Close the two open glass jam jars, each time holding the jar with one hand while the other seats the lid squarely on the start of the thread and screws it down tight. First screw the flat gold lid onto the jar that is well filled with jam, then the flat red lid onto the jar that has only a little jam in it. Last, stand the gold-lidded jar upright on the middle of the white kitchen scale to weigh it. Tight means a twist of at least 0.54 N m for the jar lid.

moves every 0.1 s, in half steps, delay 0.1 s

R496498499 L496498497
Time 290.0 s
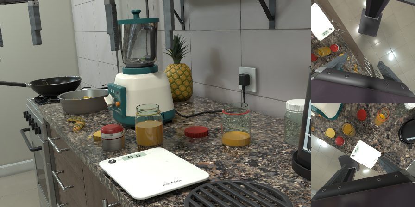C513 R492515443500600500595500469110e442421412 L409511489500600500405500531110e360427451

R497502504 L503502494496496501500
R496508512500502500500 L512508488491490503500
R498520526500506500500 L530518476481480503500
R498530540500510500500 L548528465471470506500
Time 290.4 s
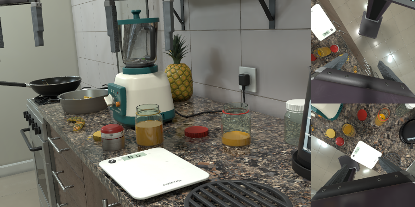C513 R492517445500600500595500468110e443421413 L411512487499600496403500526110e362429452

R497542556500514500500 L566538454459460506500
R498550566502516498500 L579546446451452502500
R495554570502516498500 L586548441446446498500
R495552572502516498500 L591546439445444491500
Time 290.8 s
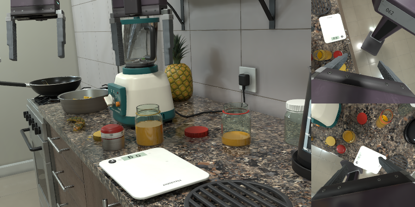C513 R492526457500600500591500459110e448426421 L427521478501594466400499496110e374445461

R495552572502516500500 L595542438446444485500
R495554570502516500500 L596540440449444480500
R495554570502516498500 L600540445449444474500
R497554570502516498500 L601540447452444470500
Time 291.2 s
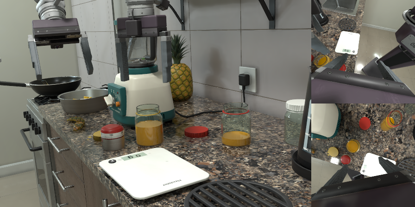C513 R491538472500600499586500448110e453435432 L447530465529574439410500457110e380460468

R498550566502516498500 L601538451455444467500
R497544558502514498500 L600536455459442463500
R497534544502510498500 L600538459464442458500
R497522530502506500500 L597540463466442456500
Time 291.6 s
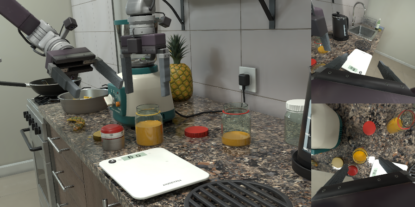C513 R491549486500600499579499439110e455447443 L469538455567541439433500426110e383468467

R498510516502504500500 L586538467472444457500
L575534473480450460500
L554526480489460468500
L534518487494472477500
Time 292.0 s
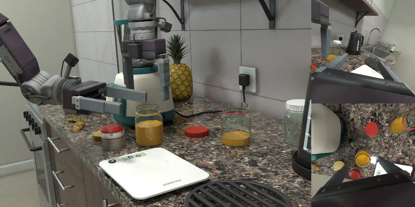C513 R491551489500600500578500437110e456451446 L487546448592509462462499407110e391484459

L515508494496484487500
L504502499499492494500
hold
hold
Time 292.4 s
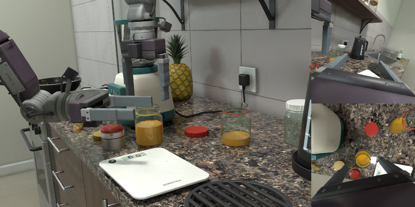C513 R491551489500600500578500437110e456451446 L490548447596500472472500404110e393494453

hold
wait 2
R496496497 L496496497
R494494497
L496496497
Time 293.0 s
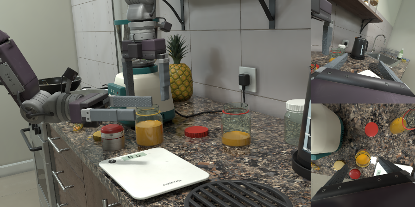C513 R491551489500600500578500437110e456451445 L490548447596500472472500404110e394493453

hold
hold
R498500500
R498506500
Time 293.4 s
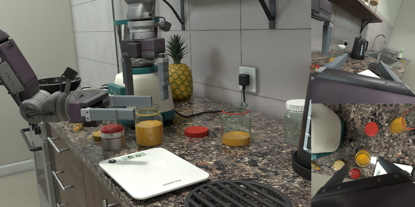C513 R491551489500600500578500437110e456451445 L490547447596500472472500404110e394493453

R498516500
R498532500
R498546500
R498554500
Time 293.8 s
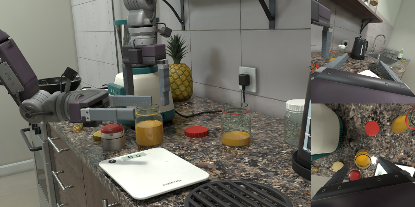C513 R491556489500600500578500437110e457453446 L490547447596500472472500404110e394493453

R498554500
R498548500
R496540499
R496526499
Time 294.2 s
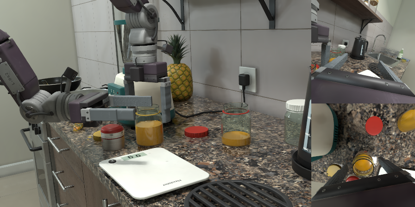C513 R491567489500600500578500437110e459460449 L490547447596500472472500404110e394493453

R498514500
hold
hold
hold
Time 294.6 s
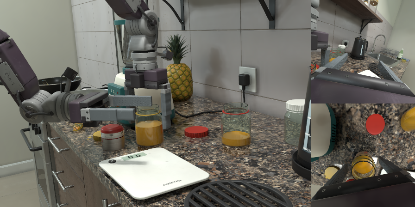C513 R491570489500600500578500437110e459463450 L490547447596500472472500404110e394493453

R496498497500500500460
R496498499500500500460
R496498499500500500460
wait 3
R498498498500500498460
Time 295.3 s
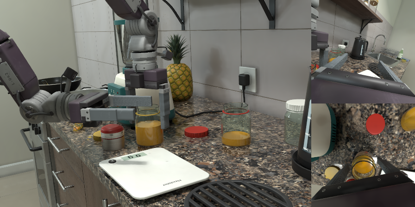C513 R491570489500600500578500437086e459463450 L490547447596500472472500404110e394493453

R498498498500500498460
R498498498500500500490
R498498498500500500490
R498498498500500500490
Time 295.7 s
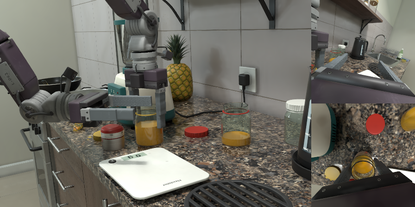C513 R491570489500600500578500437075e459463450 L490547447596500472472500404110e394493453

hold
hold
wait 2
R498488498
R498476498
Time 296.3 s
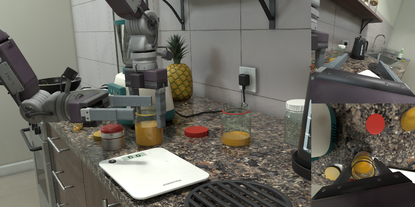C513 R491570489500600500578500437075e459463450 L490547447596500472472500404110e394493453

R496454497500498498500
R493438493
R492416487500496500500
R493404481500494500500
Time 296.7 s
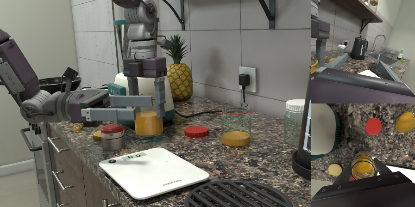C513 R491561489500600500579500438075e458457448 L491547447596500472472500404110e394493453

R494400475500492500500
R493402470500492500500
R491402468500490500500
R489406464498488500500
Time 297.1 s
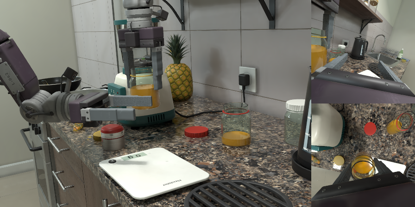C513 R490541483500600501582500443075e454443441 L490547447596500472472500404110e394493453

R487422453498486502500
R485442439500482502500
R484464423500476500500
R482480410498470500500
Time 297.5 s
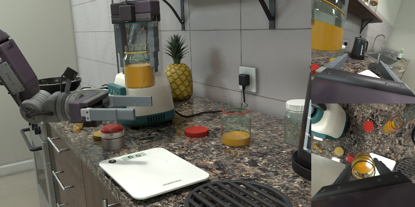C513 R488527473500600501588500453075e449432432 L490547447596500472472500404110e394493453

R478492405498468500500
R479500412498470500500
R483514426498476500500
R486526445498484502500 L496498499
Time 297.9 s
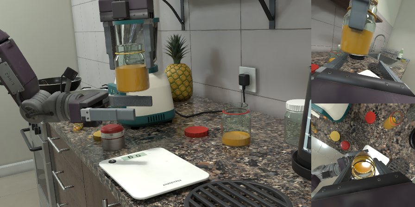C513 R484527455501600501596500473075e444424420 L490547447596500472472500404110e394493453

R491540468498490502500
R494550487
R497550495
R496542497
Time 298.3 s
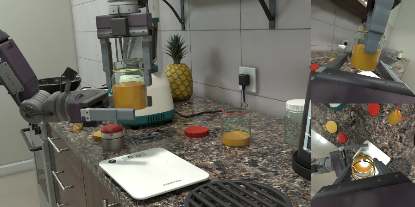C513 R483537449500600500598500480075e446424419 L490547447596500472472500404110e394493453

R496530497
R496516497
R496504497
hold
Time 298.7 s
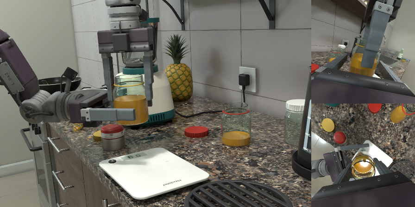C513 R483543449500600500598500480075e449427422 L490547447596500472472500404110e394493453

hold
L496498499500500500460
L496498499500500500460
L496498497500500500460
L498498498500500500460
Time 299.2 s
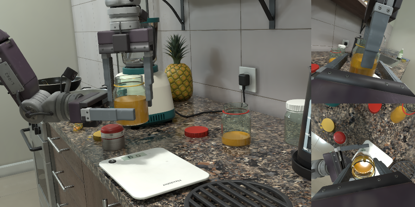C513 R483543449500600500598500480075e450428422 L490547447596500472472500404092e394493453

L498496498500500500460
L496498499500500500490
L496498499500500500490
L498498500500500500490
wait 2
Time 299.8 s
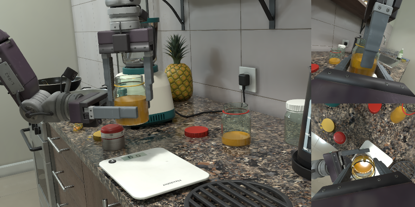C513 R483543449500600500598500480075e450428422 L490547447596500472472500404075e394493453

hold
hold
R496498497500500500525
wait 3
R496498499 L496494497
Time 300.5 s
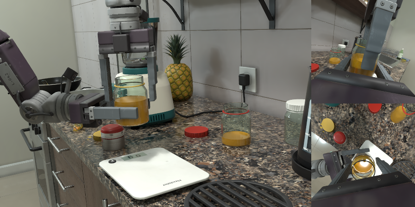C513 R483544449500600500598500480100e450428422 L490548447596501472472500404075e394493453

R496498499
R496492499
R496484497
R498470500
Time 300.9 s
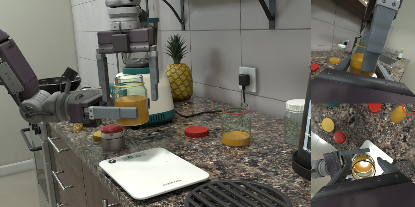C513 R483543449500600500598500480100e449427422 L490548447596500472472500404075e394493453

R498452500
R496438501
R491432507
R485438520
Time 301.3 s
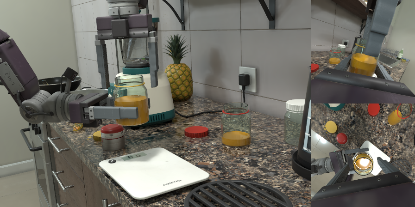C513 R483534449500600500598500479100e445424419 L490548447596500472472500404075e394493453

R477450541500498500500
R468468564
R459484583
R455500590500498500500
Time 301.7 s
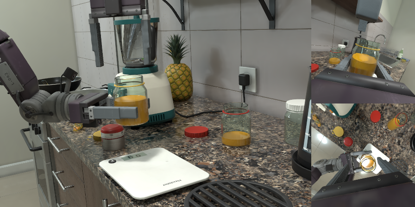C513 R479524457500600500598500480100e440422419 L490548447596500472472500404075e394493453

R455512590
R458530585502496500500
R462550575
R467568566502496500500
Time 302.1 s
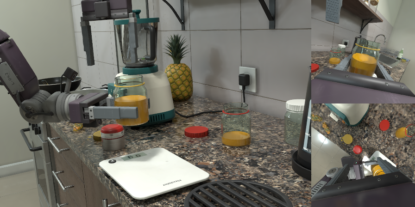C513 R471526476501600499598499482100e439427430 L490548447596500472472500404075e394493453

R471582558502494500500
R473588554502494500500
R471592554504494501500
R471592554504494501500
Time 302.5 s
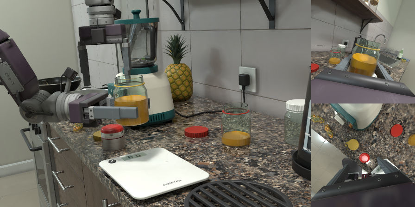C513 R465543489500600499599500485100e441437444 L490548447596500472472500404075e394493453

R471592554502494500500
R474586551502496498500
R477578545502496498500
R483560534504496499500
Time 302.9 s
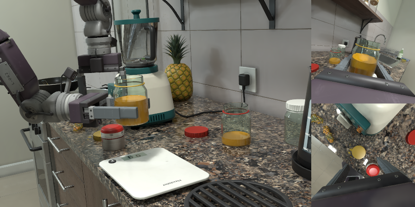C513 R460562501500600499599500489100e441453455 L490548447596500472472500404075e394493453

R488540522
R492522513502498500500
hold
R496502499
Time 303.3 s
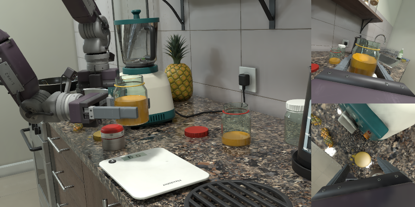C513 R457571506500600500600500491100e440462460 L490548447596500472472500404075e394493453

hold
hold
R498504500
R498512500
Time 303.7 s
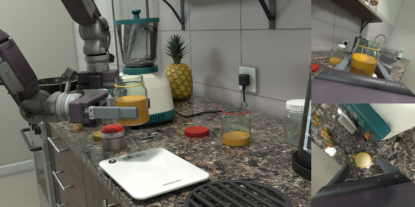C513 R457572506500600500600500491100e440463460 L490548447596500472472500404075e394493453

R496526499
R496534499
R498536500
R498530498
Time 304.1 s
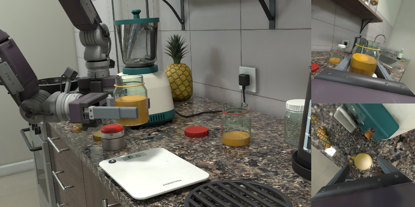C513 R457577507500600500600500491100e440467461 L490548447596500472472500404075e394493453

R498518498
R496508499
R496502499
hold
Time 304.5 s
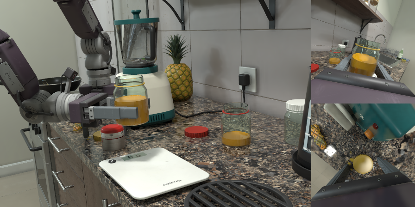C513 R457582507500600500600500491100e441470462 L490548447596500472472500404075e394493453

hold
R498498498500500500460
R498498498500500500460
R496498497500500500460
R496498497500500500460
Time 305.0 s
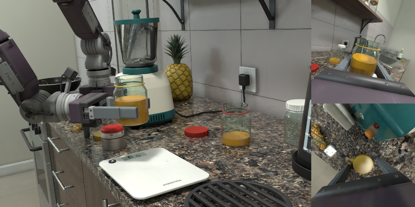C513 R457582507500600500600500491079e441471462 L490548447596500472472500404075e394493453

R496498499500500498490
R498498500500500498490
R498498500500500500490
R498498498
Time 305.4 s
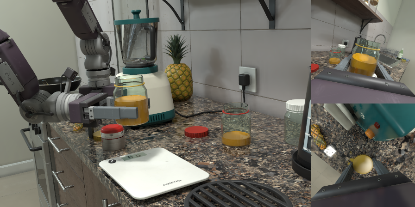C513 R457582507500600500600500491067e440471462 L490548447596500472472500404075e394493453

hold
hold
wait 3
R496488497
R496478497
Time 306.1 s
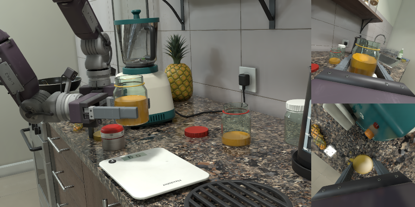C513 R457582507500600500600500491067e441471462 L490548447596500472472500404075e394493453

R499460494500496500500
R502446488500490500500
R505430479500480500500
R509422469500470500500
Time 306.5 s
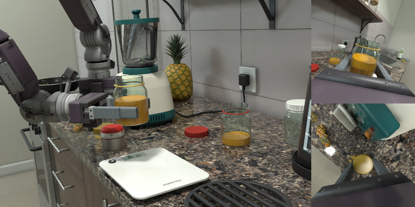C513 R457575506500600500600500495067e440464460 L490548447596500472472500404075e394493453

R514416460498462500500
R517416454498456500500
R518416452498454500500
R518416452498454500500
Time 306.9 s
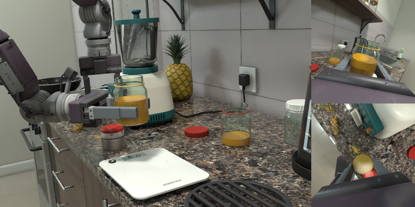C513 R461558498500600501598500521067e441449453 L490548447596500472472500404075e394493453

R518416452498452500500
R518416450498452500500
R518416450498454500500
R518416450498452500500
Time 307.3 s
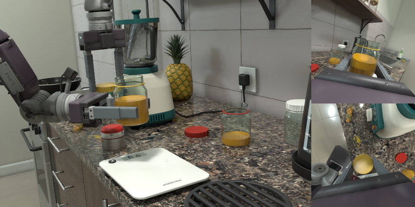C513 R465541489500600501585499552067e440436442 L490548447596500472472500404075e394493453

R521424447498448500500
R523434443498442500500
R527452433498434500500
R530468426498426498500
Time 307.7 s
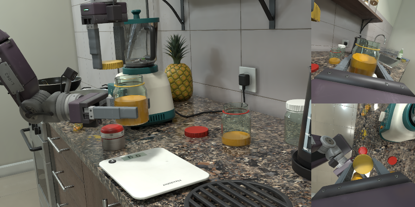C513 R470526478500600501560499580067e439427430 L490548447596500472472500404075e394493453

R533484416498418498500
R534494412498414498500
R533502416498418500500
R530508426496426499500
